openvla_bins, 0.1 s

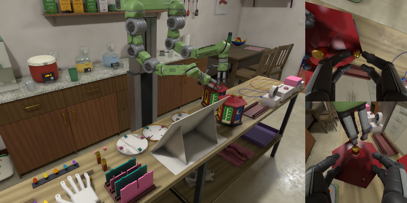R 426 -120 1384, 72 32 62, 49 40 -77, 80, tips 18 -48 147, 18 48 147, -18 48 147, -18 -49 147. L 524 -143 1437, 14 92 36, 58 -37 73, 26, tips 19 21 147, 18 -21 147, -18 -21 147, -18 21 146. Base. Camera 709, 0 -89 -46

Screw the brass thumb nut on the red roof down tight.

128 128 128 128 128 128 162 128 128 128 128 128 128 128 128 128 128 129 129 129 127 130 128 91 109 53 128 128 128 128 128 128 128 128 128 128 128 128 128 128 128
